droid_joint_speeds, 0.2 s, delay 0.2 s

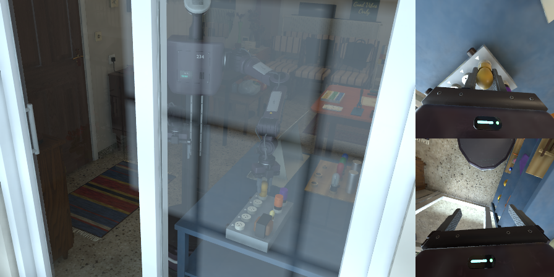R joints -2 2 -32 113 2 -110 30, 373 -43 127, 0 0 -100, 0 100 0, 110. L joints 80 43 -105 59 -67 4 129, 564 369 89, 0 0 -100, -37 93 0, 32. Torso joints 830. Base. Camera 2042 239 961, -91 -7 -40, -9 99 3

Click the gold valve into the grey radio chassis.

[0.02, -0.02, 0.00, -0.03, 0.00, 0.00, 0.00, 0.00, -0.06, -0.05, 0.00, -0.11, 0.06, 0.02, -0.03, 0.60, 0.000, 0.000, 0.000, 0.00]
